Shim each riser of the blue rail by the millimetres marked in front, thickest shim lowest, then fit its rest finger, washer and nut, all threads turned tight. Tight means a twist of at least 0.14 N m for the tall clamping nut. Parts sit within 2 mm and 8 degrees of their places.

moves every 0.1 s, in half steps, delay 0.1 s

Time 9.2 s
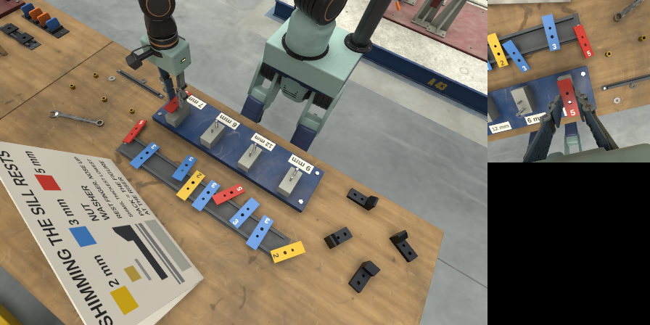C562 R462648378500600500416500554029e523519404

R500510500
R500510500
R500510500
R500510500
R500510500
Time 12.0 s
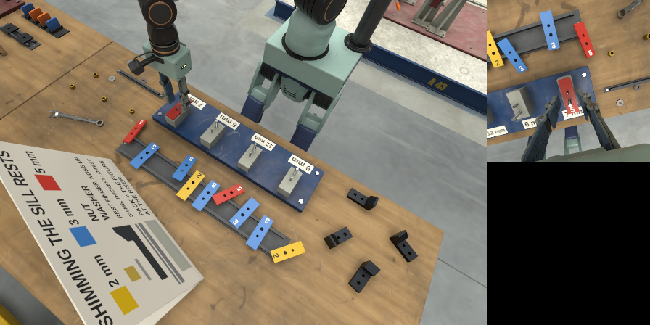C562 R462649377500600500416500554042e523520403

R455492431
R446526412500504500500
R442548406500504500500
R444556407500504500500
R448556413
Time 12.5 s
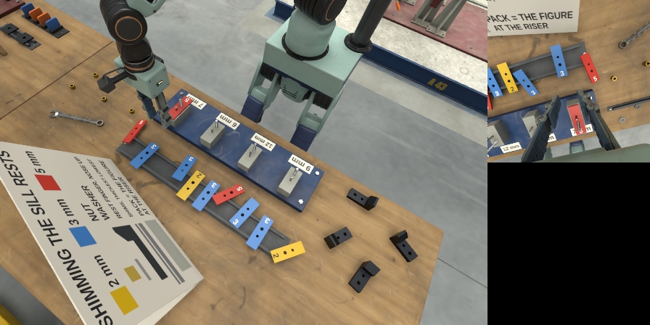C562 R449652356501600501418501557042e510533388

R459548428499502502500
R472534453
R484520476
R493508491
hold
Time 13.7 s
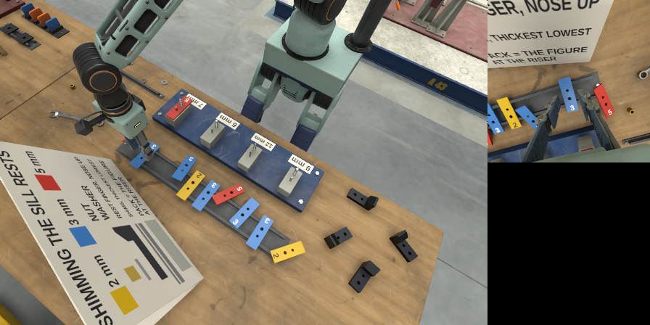C562 R441662342501600501418500558042e504544381

R500508500
R500510500
R502510501
R502510501
R500510500
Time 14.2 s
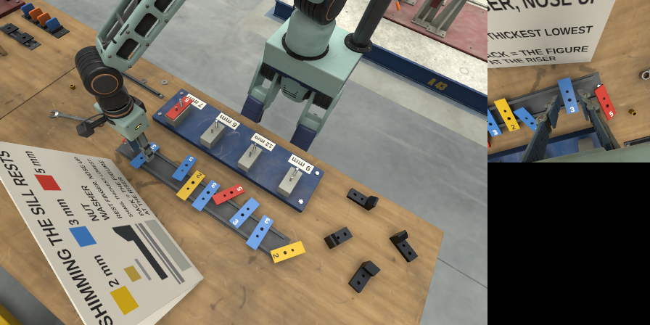C562 R441664342501600501418500558042e503545380

R500510500
R500510500
R500508500
R500506500
hold
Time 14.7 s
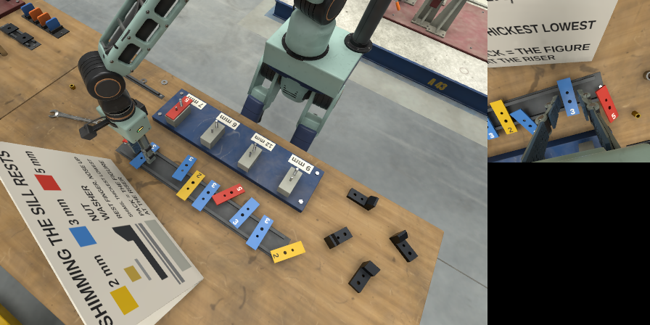C562 R441667342501600501418500558042e502546380

hold
R500500500499500502483
hold
hold
hold
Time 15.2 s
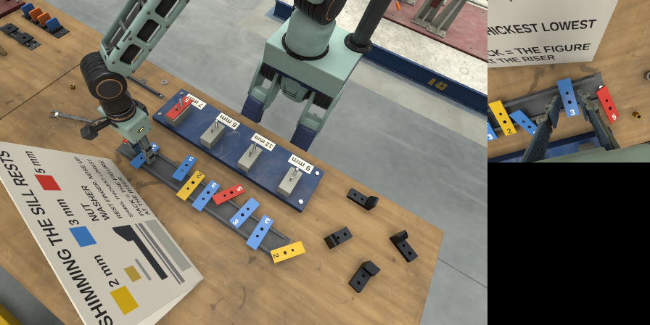C562 R441667342500600500418500558030e503546380

hold
hold
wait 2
R500492500
R506480502
R523464508
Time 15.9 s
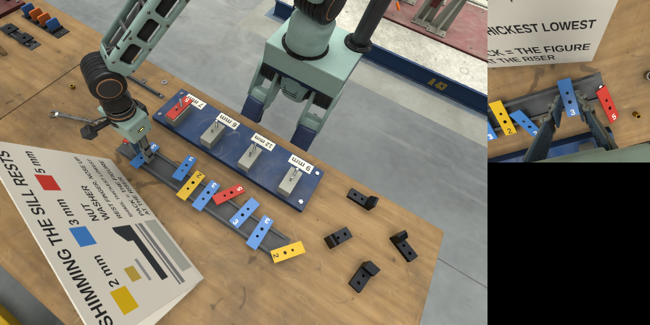C562 R441666342500600500418500558029e503544381

R543452516
R570446525501498498500
R588448533
R599448538501498498500
R603450539503498499500
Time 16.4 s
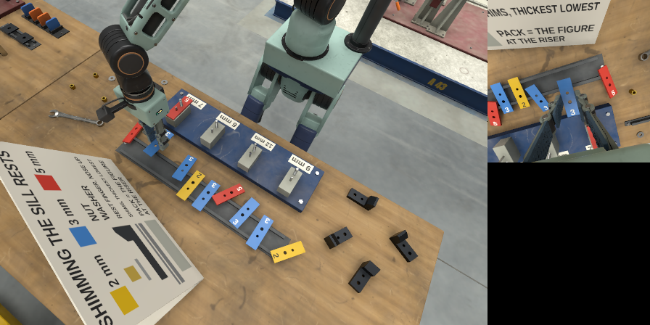C562 R458653348500600500418500557029e519527389

R605456538
R604464537502496496500
R596480534
R581498530
R553510518
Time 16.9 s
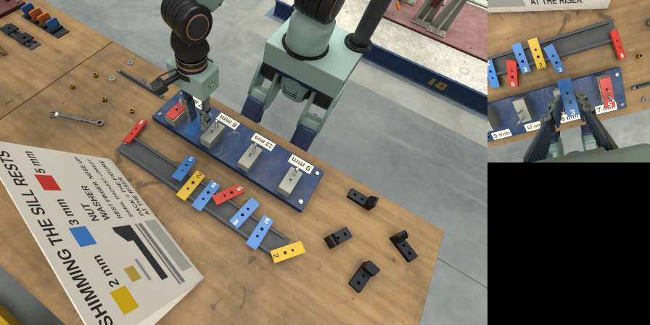C562 R484644358500600500416500555029e536515403

R528512510
R509508504
R502504501
R500500500
hold
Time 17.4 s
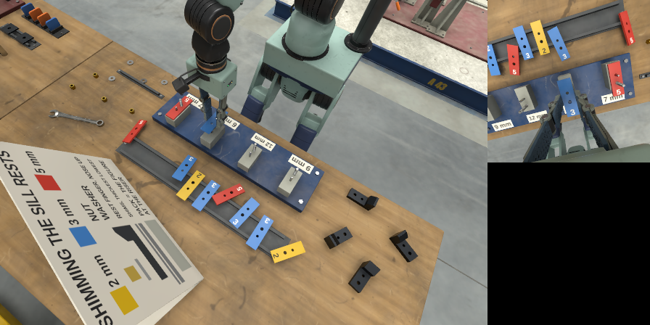C562 R490646360501600501416500555029e537515403

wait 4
R500502500
R500506500502498501500
R500510500
R499510497
R498510499
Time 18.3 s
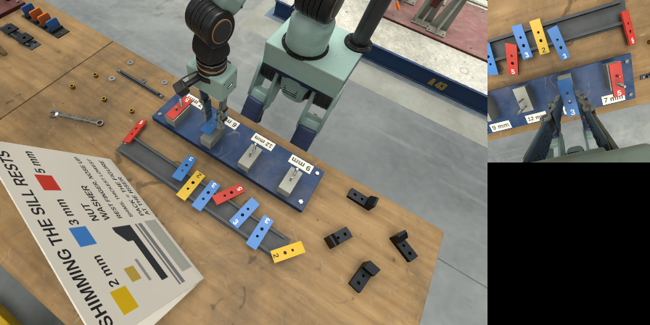C562 R490647360500600502416500554029e536515402

R500510500
R500512500
R500512500
R500510500
R500510500
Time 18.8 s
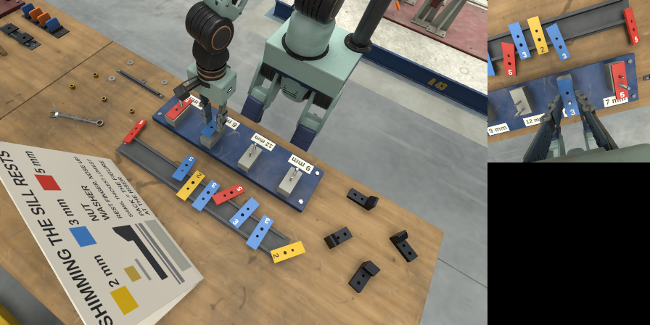C562 R490650360500600501416500554029e535516400

R500512500
R500512500
R500510500
R500510500
R500512500
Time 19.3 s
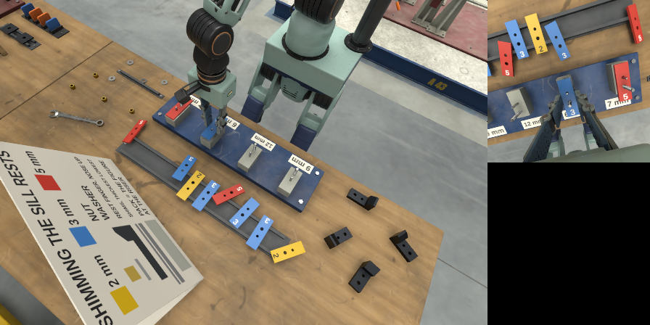C562 R490653360500600501416500554029e533517398

R500512500
R500510500
R500508500
R500508500
R500500500
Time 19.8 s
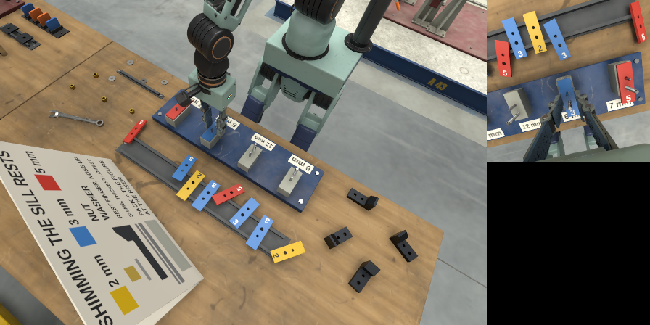C562 R490655360500600501416500554029e533518397

hold
hold
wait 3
R500500500500500500512
hold
hold
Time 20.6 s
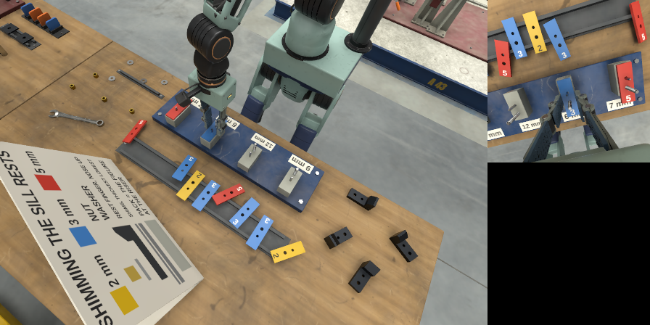C562 R490655360500600501416500554034e533518397

hold
hold
R500490500
R500472500
R491456490497498503500
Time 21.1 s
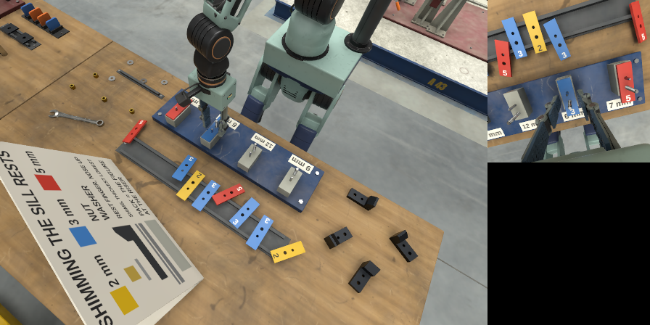C562 R490654360501600501416500554041e534517399

R480446476494494504500
R461468453491490507500
R445504435485486511500
R442542432482484512500
R447564441483484515500
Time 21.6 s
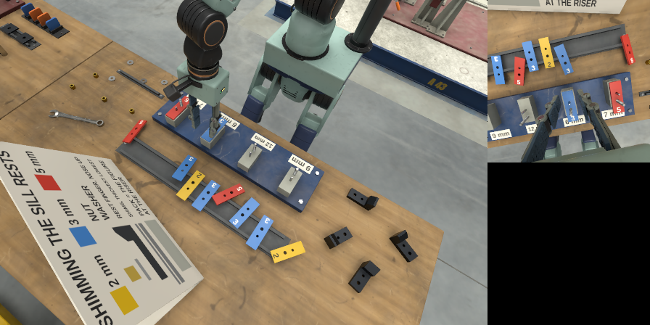C562 R480648349494600492412499547041e531518397

R463562458486488512500
R480546474491494507500
R491526490
hold
R500502500499500502500
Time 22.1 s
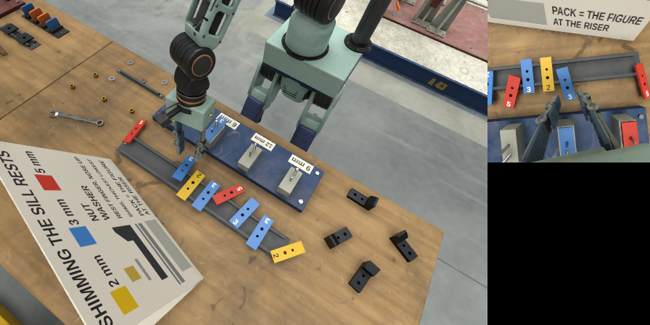C562 R474660341489598483409497540041e523524392

R499500502
hold
hold
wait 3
R500504500
R499508497
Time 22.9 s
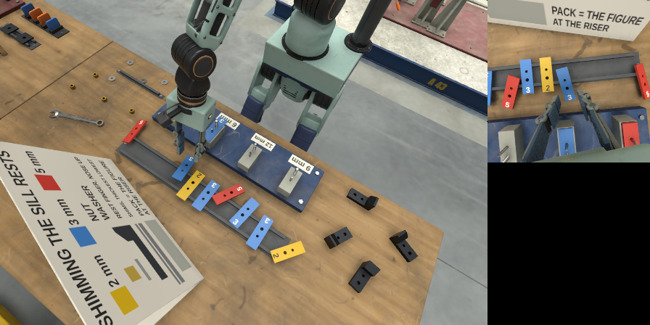C562 R474660341489598483409496540041e523524392

R499510497
R499510497
R498510499
R498510499
R499510497
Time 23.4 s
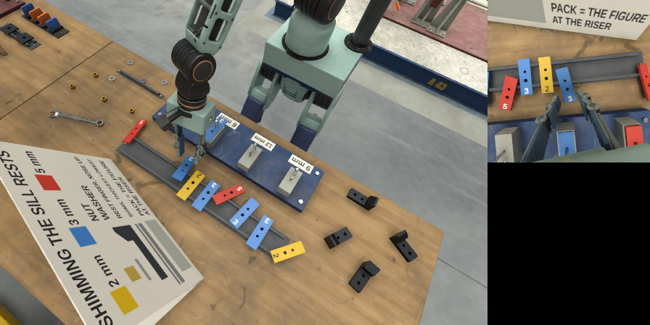C562 R473663341489598483409496540041e522525390

R499510497
R498510499
R498510499
R499510497
R499510497
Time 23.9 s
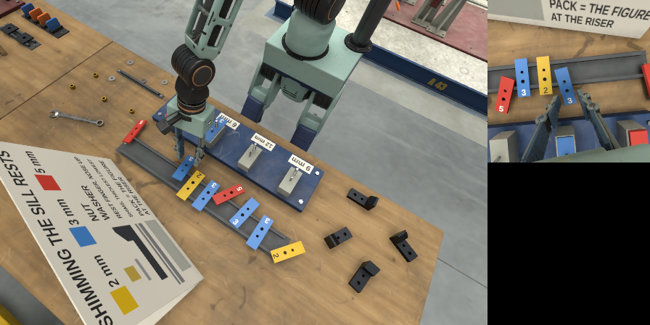C562 R473665340489598483409496540041e520527389

R498510499
R498510499
R499510497
R499508497
hold
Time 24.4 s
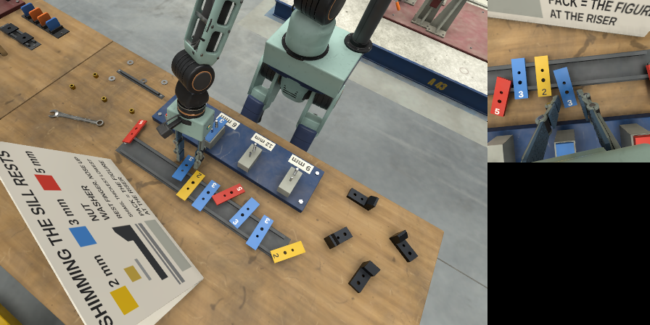C562 R473668340489598483409496540041e519528388

hold
R500502500500500500483
hold
hold
hold
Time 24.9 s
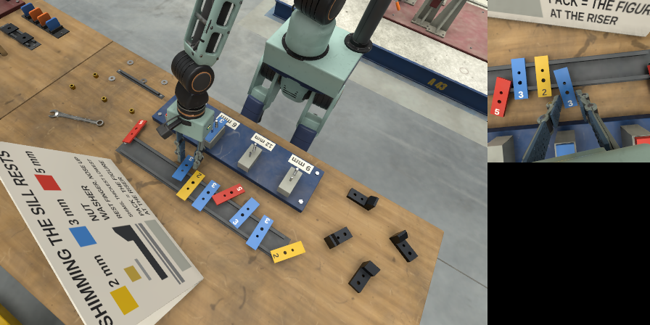C562 R473668340489598483409497540030e519528388

hold
hold
R500494500
R501480503
R501454503
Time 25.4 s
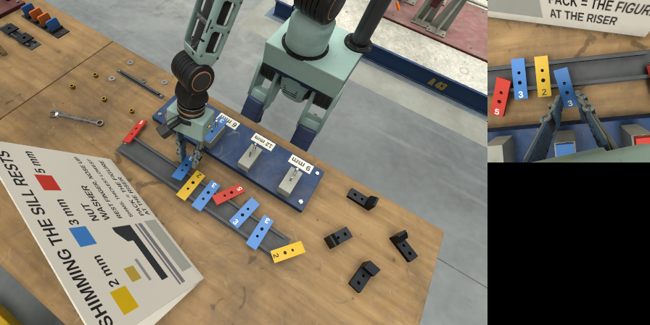C562 R473667340489598483409496540029e520527389

R503430503
R511414511502502496500
R518408523505504493500
R534424543509508493500
R549442560513512490500
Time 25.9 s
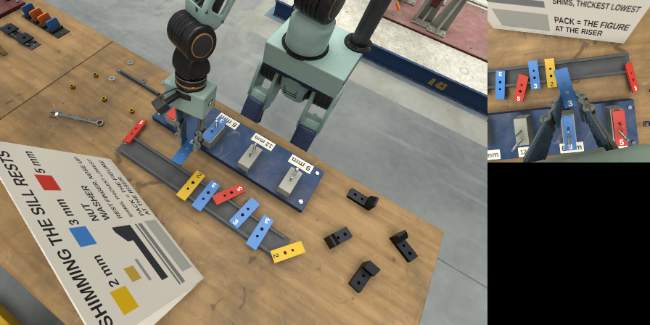C562 R478644347492599488410498544029e532517400

R560468573514514487500
R562488578516514487500
R555508569515512489500
R545520554512510492500
R527524533509506495500
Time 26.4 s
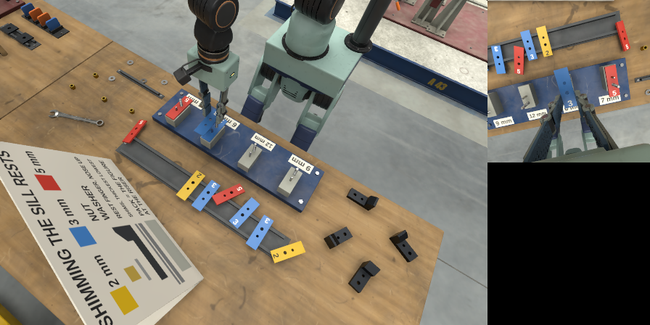C562 R492643364499600500416500554029e540513408

R513522516
R503512503503502499500
hold
R500500500
hold
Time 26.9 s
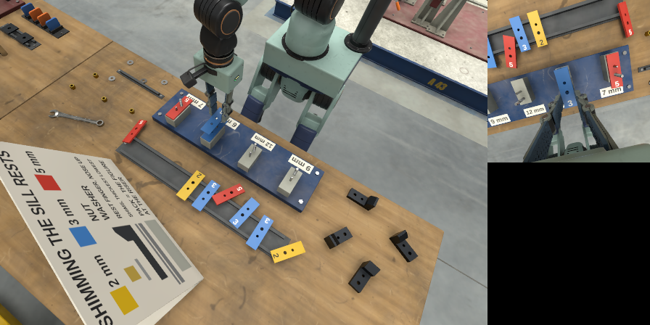C562 R493646365500600501416499555029e539513407

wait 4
R500502500497500501500
R500504500495500502500
R500508500495500502500
R500510500497500503500
R500510500
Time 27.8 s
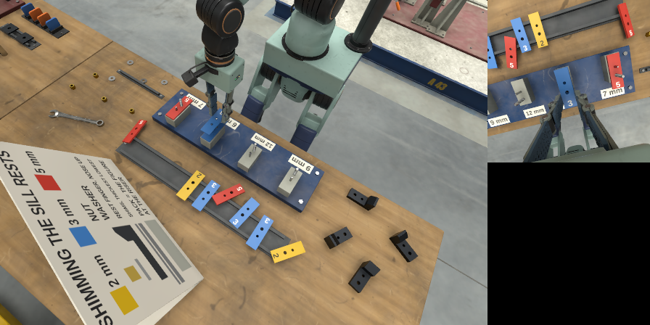C562 R493647365499600498416500555029e540513407

R500510500
R500510500
R500510500
R500510500
R500510500
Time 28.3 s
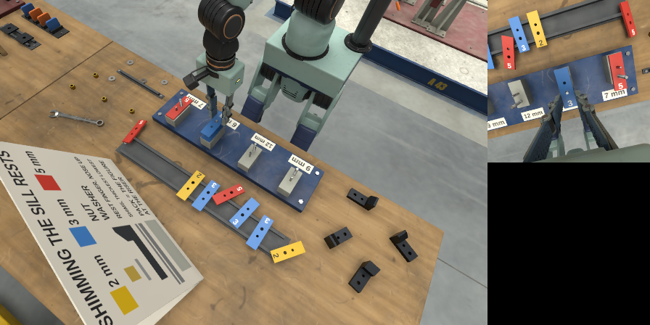C562 R493650365498600498416500555029e538514406

R500510500
R500510500
R500510500
R500510500
R500510500
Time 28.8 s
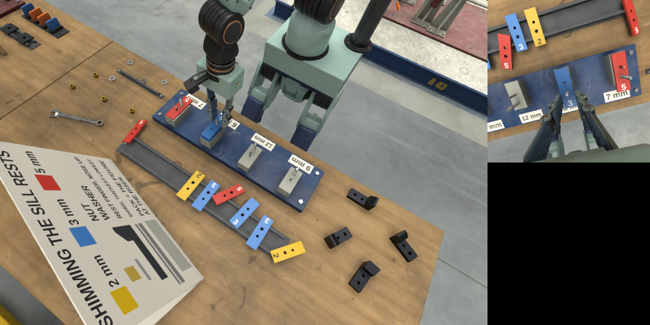C562 R493653365498600498416500555029e537515404

R500510500
R500508500
R500508500
R500506500
R500506500
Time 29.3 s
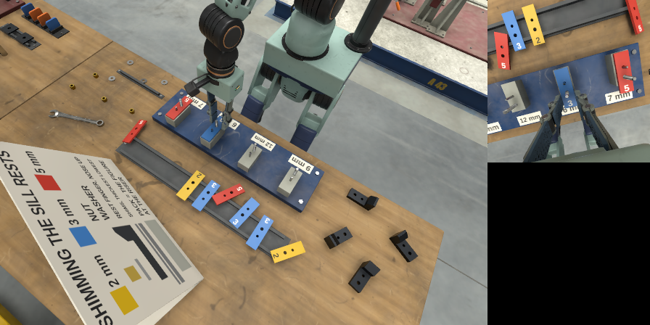C562 R493655365498600498416499555029e536515403

R500500500
hold
hold
hold
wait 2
R500500500500500500512
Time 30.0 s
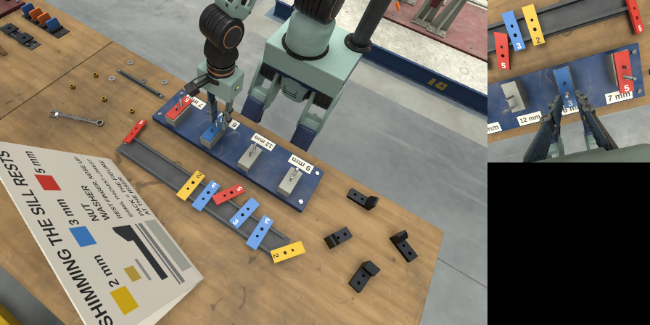C562 R493655365498600498416500555029e536515403

hold
hold
hold
R500492500
R500478500
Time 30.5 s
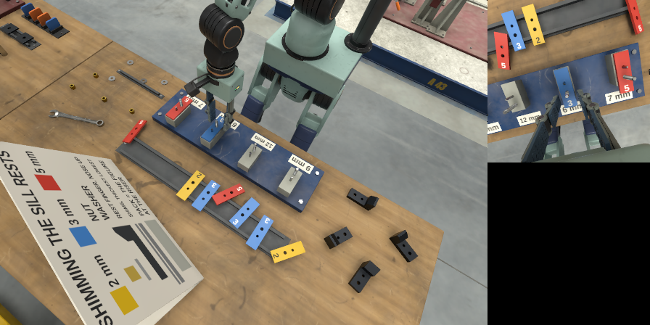C562 R493654365498600498416500555041e536515403

R505460493499494502500
R510448481499482502500
R522452459501466503500
R532474435503450503500
R541494418505436504500
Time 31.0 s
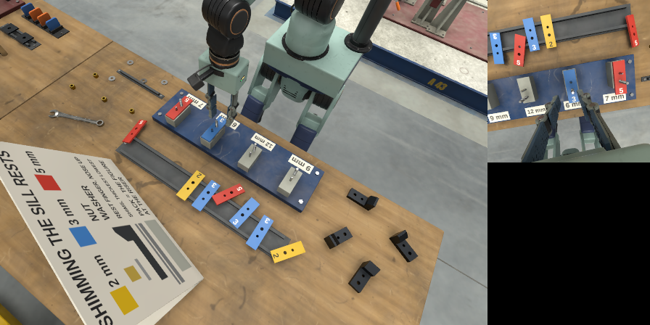C562 R496644359497600498408498539041e542513407

R544506412506430502500
R544512410506430502500
R544516410503430503500
R546516411503430503500
R544516412503428503500
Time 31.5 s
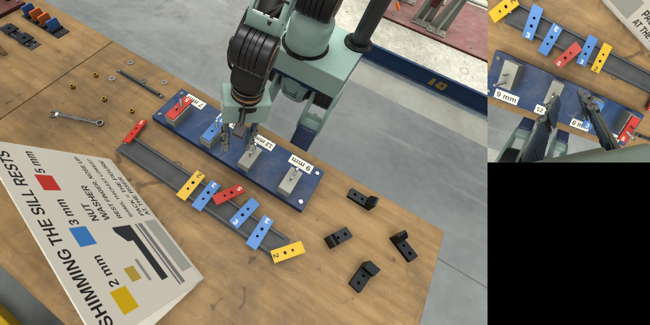C562 R508646335495600500403495474041e539518394

R544518412505428504500
R544520410505430504500
R544522410506430502500
R544522410506430502500
R544520412506430502500
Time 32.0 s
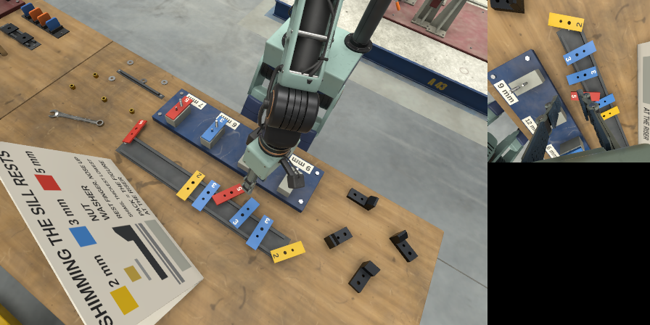C562 R520651311492600501440496420041e537528377

R544520412506430502500
R542520411506430502500
R544522410506428502500
R542522416506432502500
R538524425506440502500
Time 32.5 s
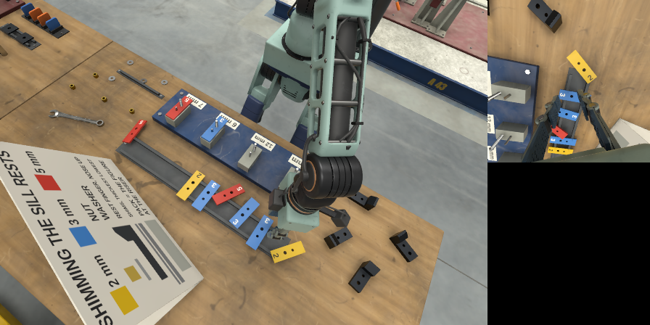C562 R532657287489599502503502400041e536543360

R527524442504454502500
R515520465502472501500
R507512483500486500500
hold
hold
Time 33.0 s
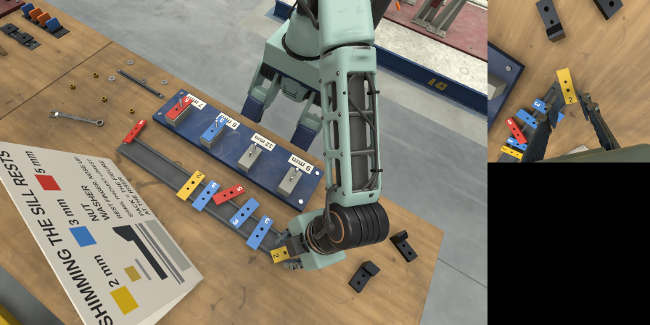C562 R537662276488599502533506406041e538553353

hold
hold
hold
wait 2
R500504500
R497506501497500501500
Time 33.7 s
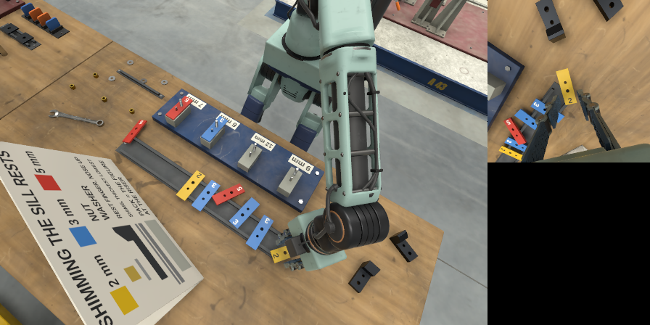C562 R537662276488599502532506406041e537552353

R497510501496500500500
R497510501494500500500
R497512501494502500500
R497510501496502500500
R497510501497500501500
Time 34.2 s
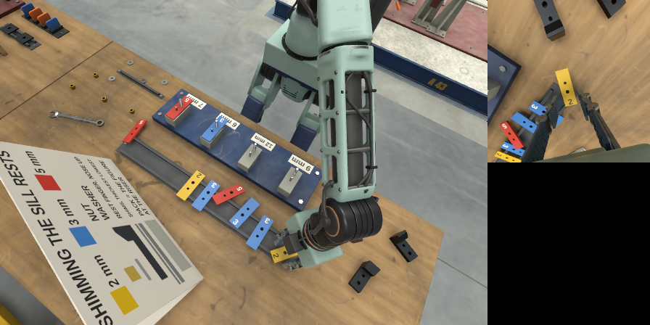C562 R536665276488599497532502405041e537551354

R498510499497500501500
R500510500
R500510500
R498508499
R498504499
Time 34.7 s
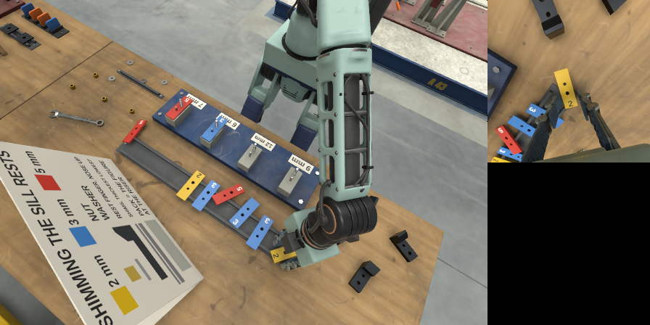C562 R536667276487599496532500405041e537551354

hold
R500500500500500500483
hold
hold
hold
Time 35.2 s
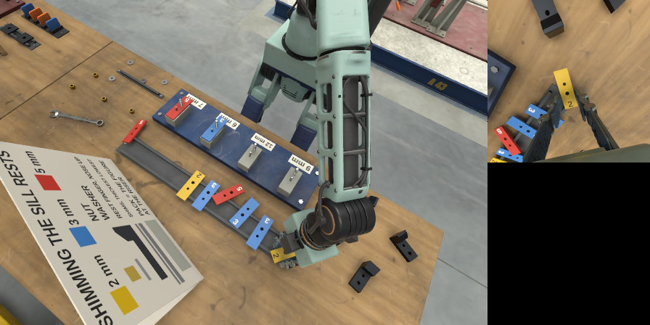C562 R536668276487599496532500405029e537552354

hold
hold
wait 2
R501492503
R500482504500502500500
R491464516498510499500
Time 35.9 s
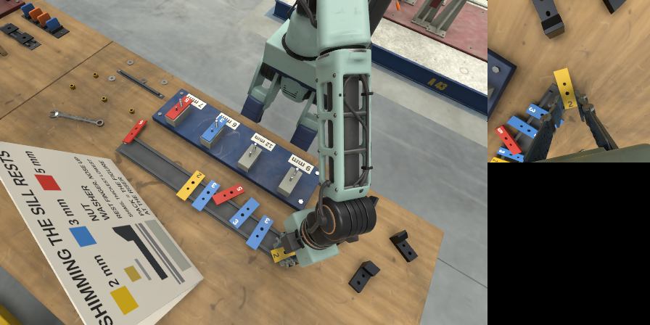C562 R536666277487599496531500405029e537550355

R480454531499520497500
R463454556497536497500
R448460578496552494500
R440466592496562494500
R438470595496564494500
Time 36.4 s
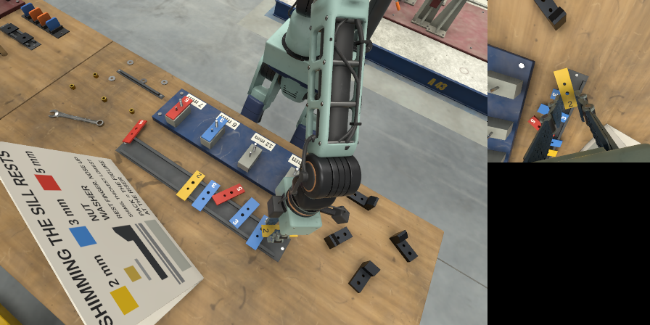C562 R525655293489599496494495400029e534535369

R435474596496564494500
R435472596496566494500
R435472598498566495500
R435472598498566495500
R435474596499566493500
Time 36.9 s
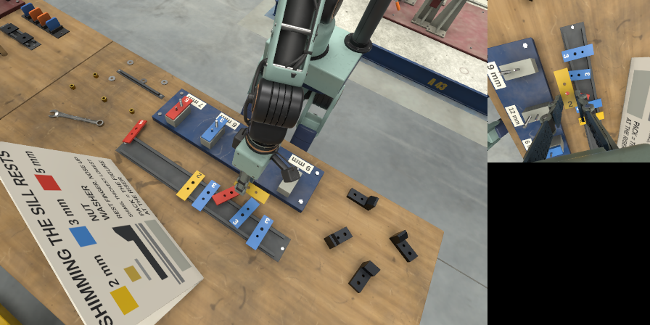C562 R508647319492600497437493423029e533522388

R435476598500566494500
R435480598500564496500
R435482596500564496500
R435486598500566496500
R432492599500566496500
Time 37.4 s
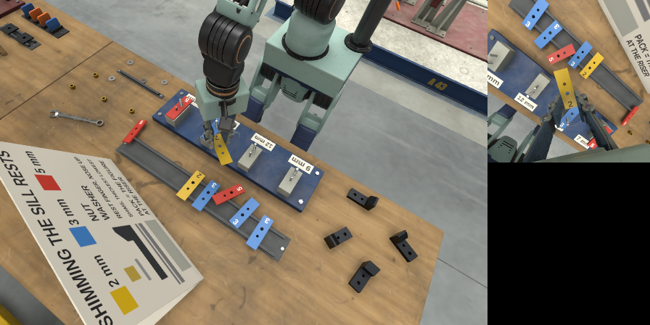C562 R490642346496600499403496475029e534516402

R433498597500564496500
R435500598502564496500
R435500598502564496500
R436502595501562498500
R443510582501554498500
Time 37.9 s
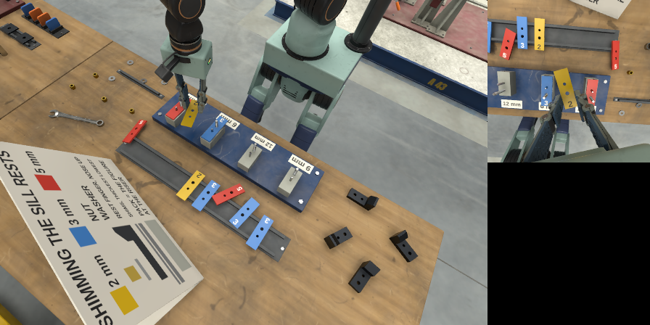C562 R472642373500600500406500534029e531515409

R458516565503544499500
R472520540503528499500
R488518519502512501500
R496512505
R500504500
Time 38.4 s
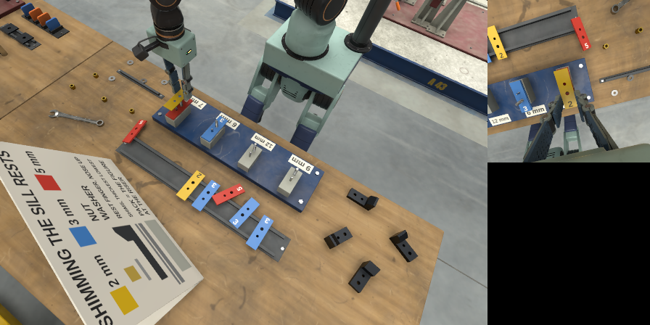C562 R466646383500600501416500555029e526517408

hold
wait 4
R500502500
R500506500
R500510500500502500500
R501510498
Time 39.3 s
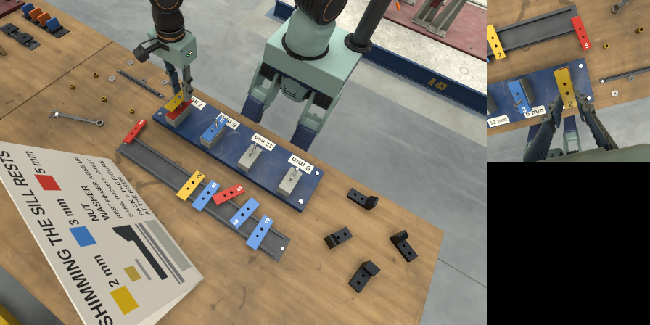C562 R466647382500600501416500555029e525517408

R501510498
R500510500
R500512500
R500512500
R500512500
